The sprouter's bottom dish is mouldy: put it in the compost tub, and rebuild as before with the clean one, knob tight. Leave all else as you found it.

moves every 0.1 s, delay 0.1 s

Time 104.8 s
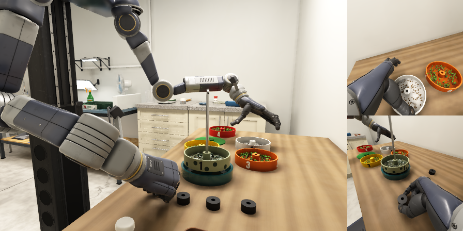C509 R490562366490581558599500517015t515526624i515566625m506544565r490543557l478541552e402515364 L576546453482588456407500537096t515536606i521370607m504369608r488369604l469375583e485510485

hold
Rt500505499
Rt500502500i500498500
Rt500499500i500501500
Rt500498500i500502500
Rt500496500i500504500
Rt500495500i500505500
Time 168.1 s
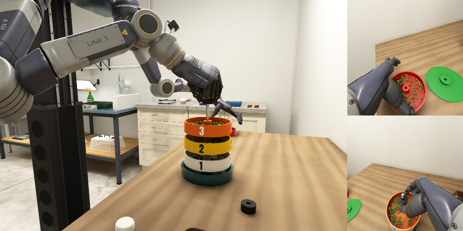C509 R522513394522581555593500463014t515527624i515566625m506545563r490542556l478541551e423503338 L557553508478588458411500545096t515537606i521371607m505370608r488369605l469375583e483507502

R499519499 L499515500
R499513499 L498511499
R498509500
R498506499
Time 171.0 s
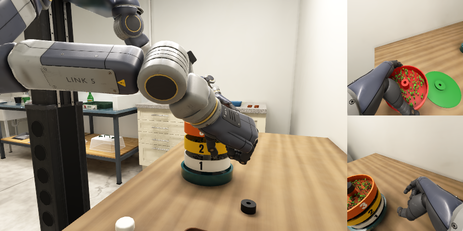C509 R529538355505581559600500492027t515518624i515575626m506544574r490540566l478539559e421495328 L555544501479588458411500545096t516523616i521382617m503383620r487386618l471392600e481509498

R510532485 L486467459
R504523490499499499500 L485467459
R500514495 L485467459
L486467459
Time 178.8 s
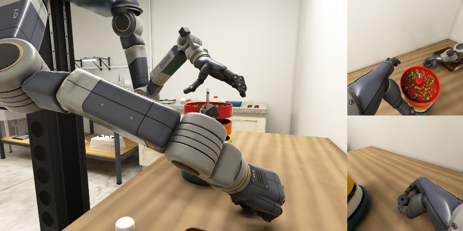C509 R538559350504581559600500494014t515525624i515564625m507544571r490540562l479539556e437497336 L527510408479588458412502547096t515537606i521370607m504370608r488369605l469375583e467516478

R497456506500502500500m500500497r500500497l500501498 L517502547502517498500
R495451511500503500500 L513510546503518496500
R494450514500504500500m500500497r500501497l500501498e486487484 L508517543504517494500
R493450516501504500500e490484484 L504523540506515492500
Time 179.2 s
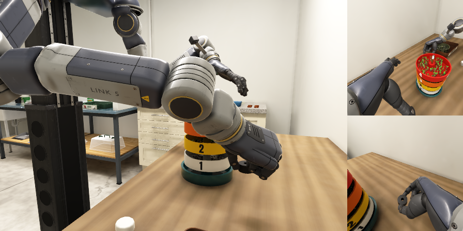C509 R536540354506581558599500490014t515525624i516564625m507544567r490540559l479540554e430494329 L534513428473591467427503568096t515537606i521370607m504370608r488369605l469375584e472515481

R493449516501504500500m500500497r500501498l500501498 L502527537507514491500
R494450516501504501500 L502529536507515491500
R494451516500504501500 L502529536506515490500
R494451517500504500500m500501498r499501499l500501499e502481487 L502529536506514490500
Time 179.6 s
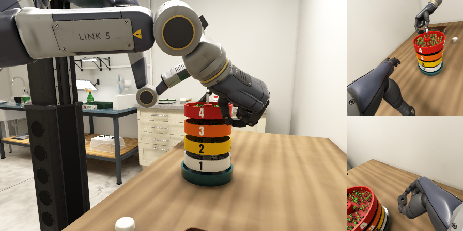C509 R534518360510581558599500483014t515525624i516564625m507544564r490541557l478541552e426487322 L536525445480596481445505583096t515537606i521370607m504370608r488369605l469375584e469516484

R492452521501505500500e503481488 L501529536507514490500
R490457525501506500500e505483491 L500529537507514490500
R487468533500506500500r500502499 L500530537506514491500
R485481540500506500500 L501530536506513491500
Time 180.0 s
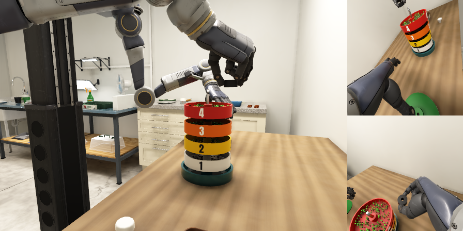C509 R530498370515581556597500475015t515525624i516564625m507545562r490542556l478542551e427479317 L537538462492599493464503593096t515537606i521370607m504370608r488369605l469375584e465517485

R485492543501507500500 L502528534505510493500
R485500543501507500500 L501525529503506496500
R487503536501505500500 L501518520501503498500
R490505526501504500500e510507508 L500510512
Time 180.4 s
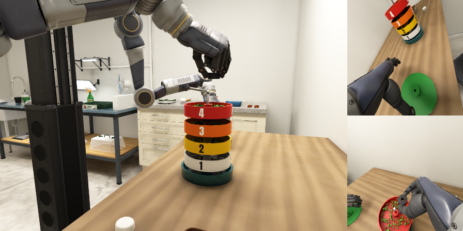C509 R524495388520581555594500466015t515525624i516564625m507545562r490543556l478542551e431481320 L537550476499600499477500597096t515537606i521370607m504370608r488369605l469375584e464517486

R493507514e505505505 L500504505
R496508506 L499500501501500500500
R498505502 L499499500
hold
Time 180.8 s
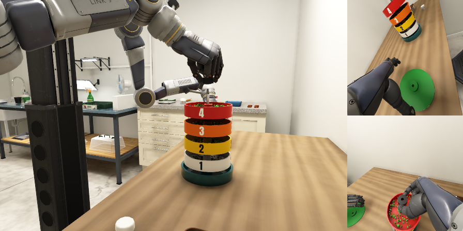C509 R522498394522581555593500463015t515525624i516564625m507545562r490543556l478542551e433484322 L538552478500600500477500597096t515537606i521370607m504370608r488369605l469375584e464517487

hold
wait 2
Rt502515496
R499500499 L499499499
hold
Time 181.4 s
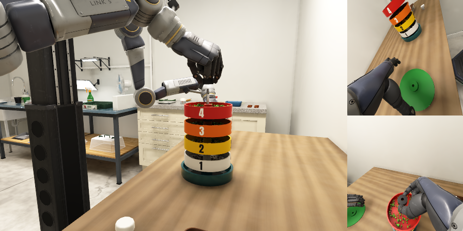C509 R522498394522581555593500463015t515525624i516564625m507545562r490543556l478542551e433484323 L538552478500600500477500597096t515537606i521370607m504370608r488369605l469375584e464517487

R498500499
hold
hold
R499502500
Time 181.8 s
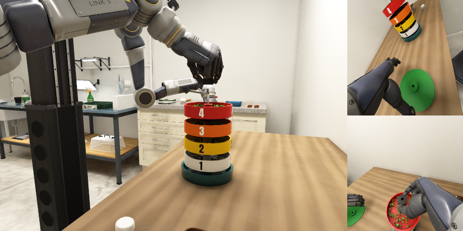C509 R522499393522581555593500463015t516525624i516565625m507545562r490543556l478542551e433484322 L538552478500600500477500597096t515537606i521370607m504370608r488369605l469375584e464517487

R499505500
R499506499
R499506499
R499506500
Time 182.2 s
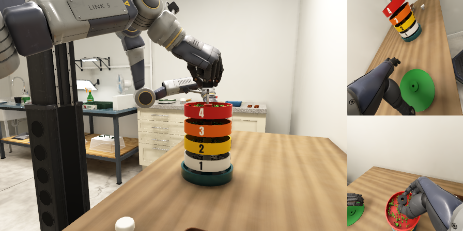C509 R522501393522581555593500463015t516525624i516565625m507545562r490543556l478542551e432486323 L538552478500600500477500597096t515537606i521370607m504370608r488369605l469375584e464517487

R499505501
hold
R499500500
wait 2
R499502500
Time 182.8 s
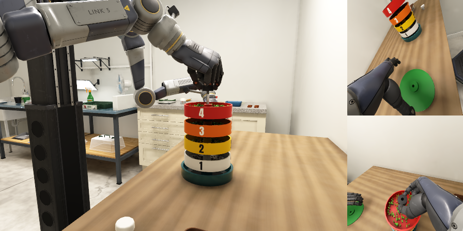C509 R522503393522581555593500463015t516525624i516565625m507545562r490543556l478542551e431487324 L538552478500600500477500597096t515537606i521370607m504370608r488369605l469375584e464517487

R499505500
R498506500
R498506500
R499504500
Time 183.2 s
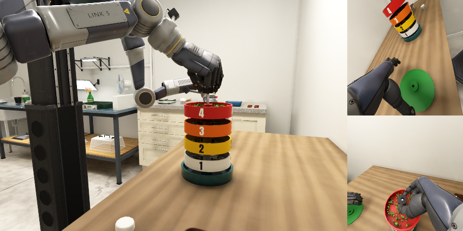C509 R522505393522581555593500463015t516525624i516565625m507545562r490543556l478542551e430488324 L538552478500600500477500597096t515537606i521370607m504370608r488369605l469375584e464517487

hold
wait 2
Lt500499501i500501501m500501501
Lt500495506i498506507m499515506r499509505l500501501
Lt500487511i496515512m500558502r499546510l501518516
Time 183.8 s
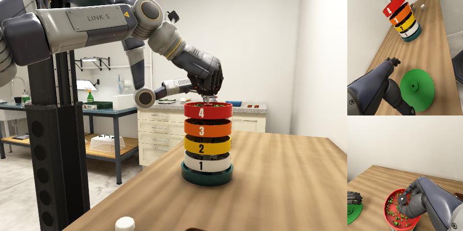C509 R522506393522581555593500463015t516525624i516565625m507545562r490543556l478542551e429489324 L538552478500600500477500597096t515537606i521370607m504370608r488369605l469375584e464517487

Lt500481514i495521515m501579478r501581488l506560518
Lt500480512i496519511m502567462r502577465l509581491
Lm502532467r500545456l507565462
Lr500514473l504529461
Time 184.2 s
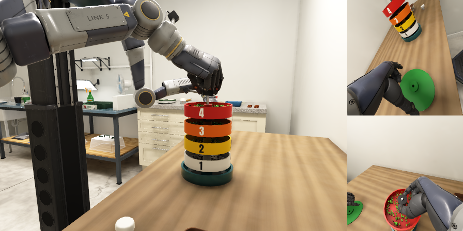C509 R522506393522581555593500463015t516525624i516565625m507545562r490543556l478542551e429489324 L538552478500600500477500597085t515519620i516389622m505447593r489446598l475432602e464517487

Lm501502494l501505479
Lm500501496r501500498l501500495
R499502500 L499500500t500492502i500508502r501500495l501500496
R499506500e499500501 L499502500t500489502i500511502
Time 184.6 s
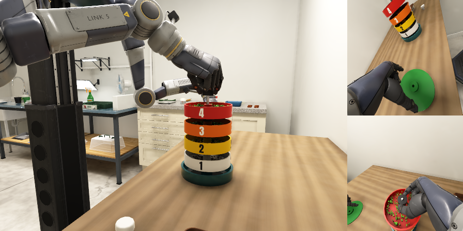C509 R522506393522581555593500463015t516525624i516565625m507545562r490543556l478542551e429489324 L538552478500600500477500597071t515512623i515394624m506456575r489460571l478461563e464517487

R499509500e498501501 L499505500t500489501i500511501
R498511501e497503502 L499507500t500490499i500512495
R498510501e497504503 L499509500t500491494i500511491
R499508500 L499510500t500490489i501513483
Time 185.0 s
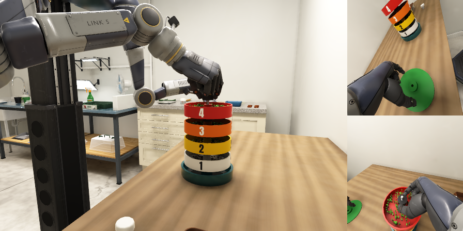C509 R522510393522581555593500463015t516525624i516565625m507545562r490543556l478542551e428489325 L538554478500600500477500597052t515499625i515409625m506456574r490460567l479461560e464517487

R499505500 L499510501t500488483i501509486
L499509501t500494489i500503492
L499509500t500495492i500501497
L499509500t499498500i500501500r500500499l500500499
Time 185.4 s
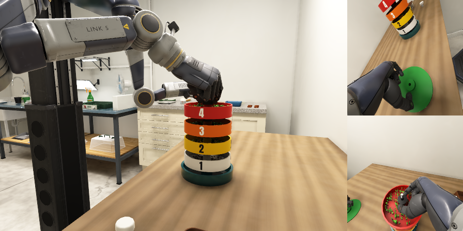C509 R522512393522581555593500463015t516525624i516565625m507545562r490543556l478542551e427491326 L538559478500600500477500597031t516486610i516422608m506456574r490460567l479461560e463517486

L499508500t500498498
L499508500t500497499i500503499
L499508500t501500498i500500499
L499507500i500499500l500500501
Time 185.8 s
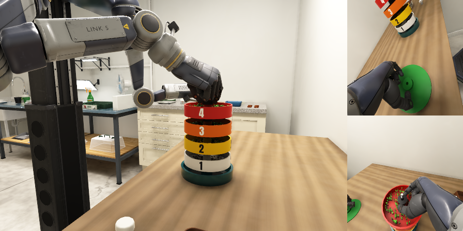C509 R522512393522581555593500463015t516525624i516565625m507545562r490543556l478542551e427491326 L538563478500600500477500597028t516483607i516423608m506456574r490460566l479461559e463517486

L499506500t500501500
L499505500
L499503500
hold
